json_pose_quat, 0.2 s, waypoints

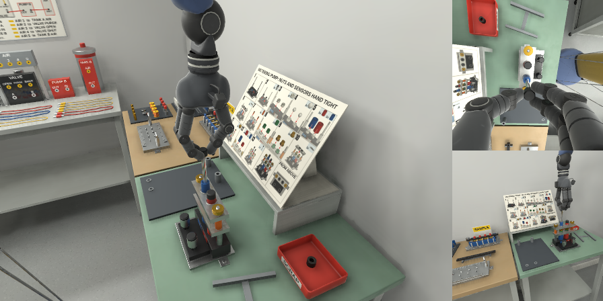R 595 -281 1124, -4 4 -100, -94 34 5, 9, tips 0 -17 176, 15 15 178, -15 14 178. Camera 284 -696 1435, 57 63 -53, 73 -68 -2
{"arm": {"position": [0.595, -0.281, 1.124], "rotation": [0.005, 0.572, -0.820, -0.029], "gripper": 0.009, "thumb": [0.000, -0.017, 0.176], "index": [0.015, 0.015, 0.178], "middle": [-0.015, 0.014, 0.178]}}

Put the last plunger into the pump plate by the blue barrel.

{"arm": {"position": [0.595, -0.281, 1.094], "rotation": [0.011, 0.572, -0.820, -0.024], "gripper": 0.000, "thumb": [0.000, -0.009, 0.173], "index": [0.015, 0.009, 0.175], "middle": [-0.015, 0.007, 0.176]}}
